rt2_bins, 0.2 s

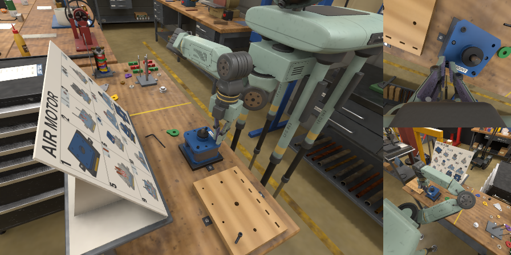R 479 123 84, 1 0 -100, 40 -92 0, 8. Base. Camera 812 504 524, -39 -66 -64, -89 46 7

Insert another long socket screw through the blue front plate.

0 128 130 128 128 129 40 243 128 128 128
